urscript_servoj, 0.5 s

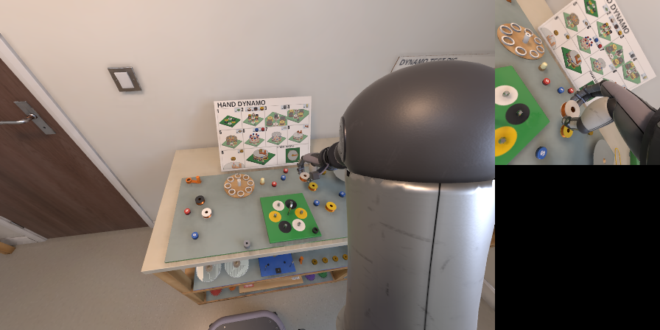R joints 153 -7 -30 115 -100 37 84, 490 -260 124, 0 0 -100, 98 20 0, 29, tips 13 19 104, 20 59 105, 5 60 105, -8 36 47. Torso joints 667. Base. Camera 132 -12 544, 72 -9 -69, -13 -99 0
servoj([2.6751, -0.1175, -0.5290, 1.9985, -1.7496, 0.6499, 1.4592])
rq_move(165)
set_thumb([0.013, 0.019, 0.104])
set_index([0.020, 0.059, 0.105])
set_middle([0.005, 0.060, 0.105])
set_ring([-0.008, 0.036, 0.047])
set_torso([0.667])
set_base([0.000, 0.000, 0.0000])

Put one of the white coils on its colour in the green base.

servoj([2.8018, -0.0584, -0.6026, 2.2014, -2.0047, 1.0083, 0.8750])
rq_move(212)
set_thumb([0.013, 0.026, 0.103])
set_index([0.019, 0.055, 0.105])
set_middle([0.005, 0.058, 0.105])
set_base([0.000, 0.000, 0.0001])
